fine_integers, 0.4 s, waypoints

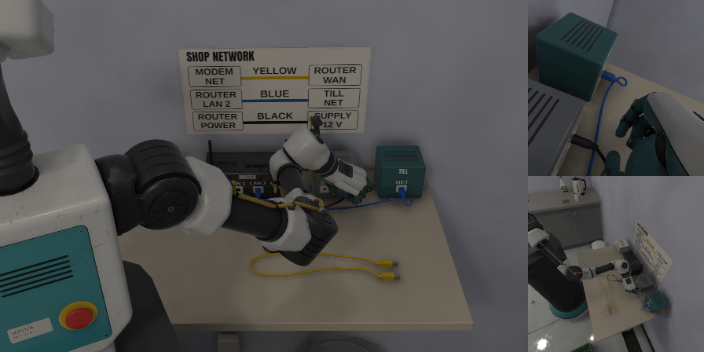R 338 -707 52, 24 -13 -96, -50 -87 0, 9, tips 18 30 106, 18 64 108, 6 43 74, -10 40 66, -21 39 58. Base. Camera -691 -45 994, 74 -32 -59, -41 -91 -2
33760,-70697,5237,29418,-7903,4105,865,1782,3012,10615,1779,6416,10761,635,4338,7358,-968,4013,6617,-2136,3905,5838,0,0,0

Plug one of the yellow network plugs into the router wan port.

30409,-69091,6259,27567,-7368,9626,860,1767,2981,10651,1766,6454,10751,633,4353,7401,-969,4014,6622,-2129,3908,5924,0,7,1
